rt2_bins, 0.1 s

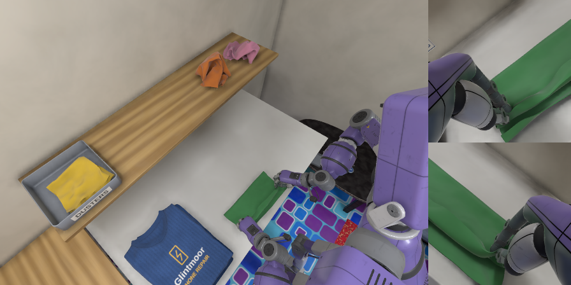R 343 -136 808, 19 9 -98, 96 19 20, 0, tips 12 51 119, 21 56 125, 3 56 125, -12 52 122. L 353 115 807, 19 -9 -98, -96 21 -21, 0, tips 15 -42 125, 22 -52 126, 5 -51 125, -13 -50 122. Base. Camera 304 392 1826, 36 -42 -83, -76 -65 0

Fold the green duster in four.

0 128 128 129 128 128 128 194 128 120 129 128 134 129 127 131 128 128 132 128 128 128 129 128 128 128 195 127 137 130 128 120 129 128 123 128 128 125 128 128 128 128
